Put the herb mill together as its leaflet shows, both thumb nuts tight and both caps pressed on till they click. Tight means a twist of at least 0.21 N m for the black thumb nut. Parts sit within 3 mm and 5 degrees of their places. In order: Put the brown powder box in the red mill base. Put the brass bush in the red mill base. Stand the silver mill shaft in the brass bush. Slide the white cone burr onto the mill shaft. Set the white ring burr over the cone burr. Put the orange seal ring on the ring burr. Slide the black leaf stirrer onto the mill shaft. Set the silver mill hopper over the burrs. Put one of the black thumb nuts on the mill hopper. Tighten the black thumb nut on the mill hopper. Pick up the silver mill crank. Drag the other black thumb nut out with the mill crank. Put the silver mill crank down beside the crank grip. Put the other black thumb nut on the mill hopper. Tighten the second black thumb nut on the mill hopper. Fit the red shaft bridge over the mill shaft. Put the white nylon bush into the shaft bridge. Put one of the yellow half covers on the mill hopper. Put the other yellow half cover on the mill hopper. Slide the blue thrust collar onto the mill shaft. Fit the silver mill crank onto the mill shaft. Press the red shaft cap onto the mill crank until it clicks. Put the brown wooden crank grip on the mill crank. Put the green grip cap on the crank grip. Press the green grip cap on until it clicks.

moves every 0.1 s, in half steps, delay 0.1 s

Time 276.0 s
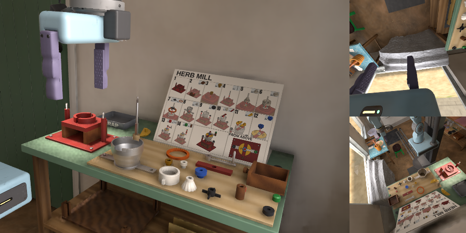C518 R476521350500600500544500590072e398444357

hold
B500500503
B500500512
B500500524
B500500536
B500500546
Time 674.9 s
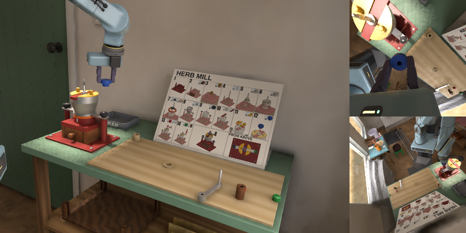C518 R448547490489597523590500544034e392463437

R420480550500484500500e457498506
R438486537500488500500e466502507
R460494524500492500500
R481496511501496502500
R494498505
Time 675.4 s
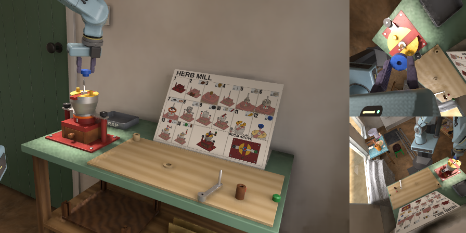C518 R430542502486597521583500555034e382462438

hold
hold
R496506508
R492514516
R493520515
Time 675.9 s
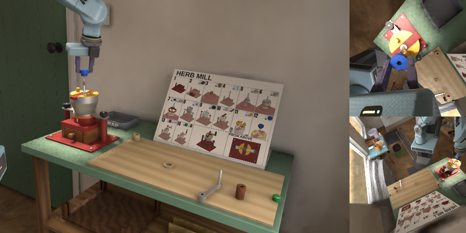C518 R428543503485596522583500556034e382463438

R498524504
R500530500
R500536500
R500540500
R499540498
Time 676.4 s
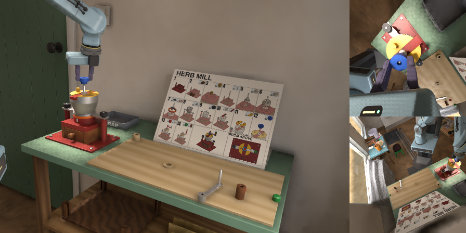C518 R427550505485596522583500556034e382465442

R500532497
R502518499
R502508499
hold
hold
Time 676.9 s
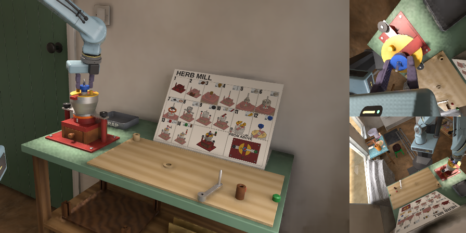C518 R428557504485596522583500556034e383468444

hold
R498502501500500500514
R498502501500500500508
hold
hold
hold
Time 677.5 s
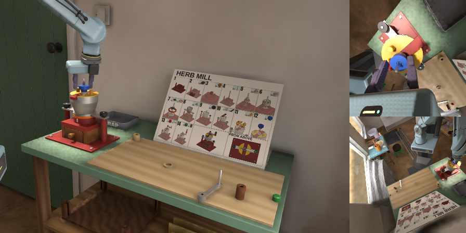C518 R427557504485596522583500556042e383468444

hold
R503498500
R507494503
R508478497
R512462489500498500500
R531460471500490500500
R552472452499482498500
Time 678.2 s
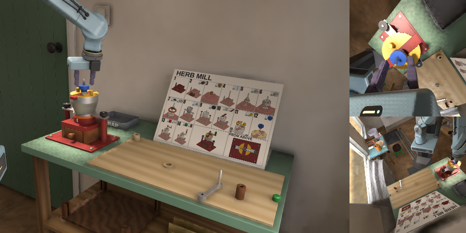C518 R429553504485596522583500556042e384466442

R570490440500476500500
R578506434500472500500
R583516430500470500500
R582518429500470500500
R581520431500470500500
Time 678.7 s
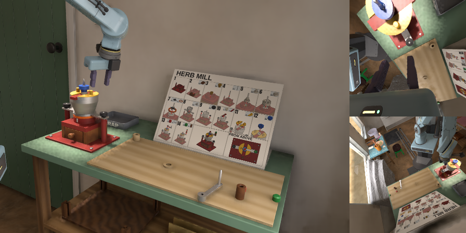C518 R448551487481597518568500574042e398464436

R581522431498470501500e563520491
R581526431500472500500
R580530433500472500500
R581532431499470498500
R581532431499470498490
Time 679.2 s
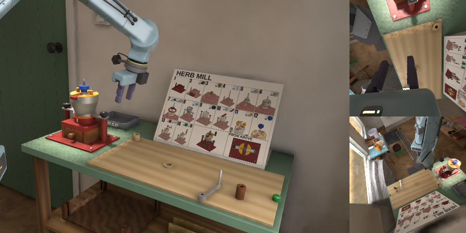C518 R468556470477596513547500588042e416470432

R580534433500472500500
R580536433500472500500
R580540433500472500500
R576540435500472500500
R576542435500472500500
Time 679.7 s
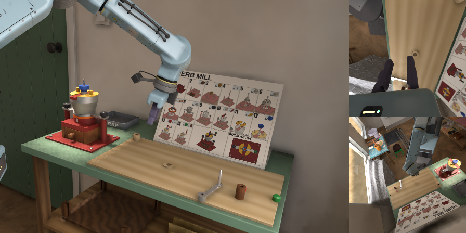C518 R492567449474596505518500598032e436480426

R576546435500472500500
R576548435500474497500
R577548437500474497500
R576550438500472500500
R574552439500472500500
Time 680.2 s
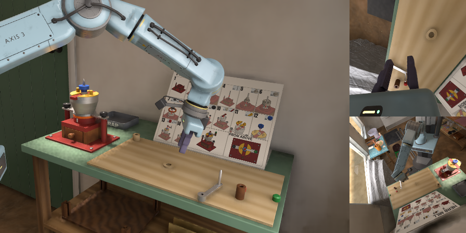C518 R514580431474597498491500600032e454496417

R569552442499476498500
R563548447499478498500
R548538460500484500500
R531526475502490499500
R516512488
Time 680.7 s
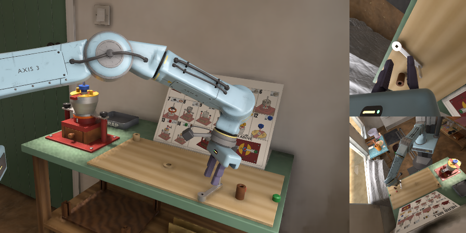C518 R531593417475596492469500595032e467519407

R505504496500498500500
hold
hold
R485506496
R468516493
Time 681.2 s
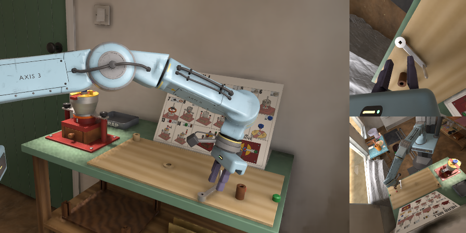C518 R533594415475597492467500594032e469522406

R463528493499498498500e481458518
R467534492e487474517
R480528492e495490506
R494518495e502506503
R502510499
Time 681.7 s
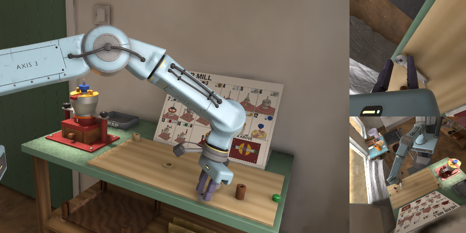C518 R525601413476597491466500594032e465514409

hold
hold
R500500500500500500468
hold
hold
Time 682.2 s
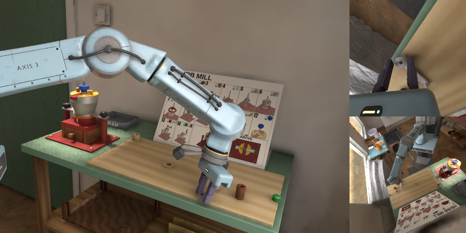C518 R525603413476597491466500594032e466515409

hold
hold
hold
R498480501
R494460505500502500500
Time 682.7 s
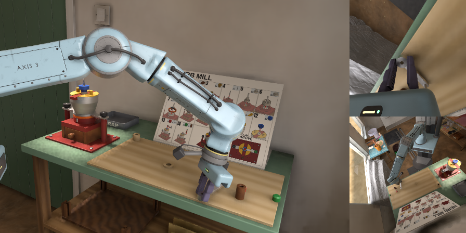C518 R525603413476597491466500594023e466515409

R477444519500508500500
R458438538500516500500
R443438551500522500500
R433440558501526502500
R430444563501526502500
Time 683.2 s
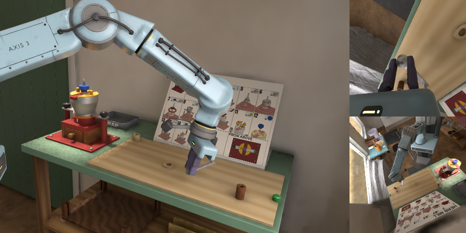C518 R515587422475597495479500598023e458500413

R430446563500526500500
R430448563500526500500
R430448563500528500500
R429450566500528503500
R428454567500528503500
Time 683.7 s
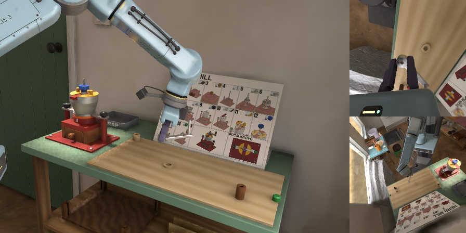C518 R496572439475597501505500600023e442482421

R428456567500528500500
R426456566500528500500
R425458567500528500500
R426462568500528500500e430468523
R426464568500528500500
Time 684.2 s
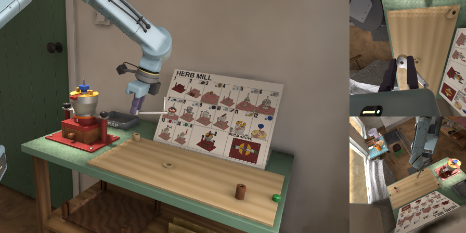C518 R477561456476597507530500595023e424470427

R426464568501530502500
R425466567501530502500
R424470570500530500500
R423472571500530500500
R423474571500530500500
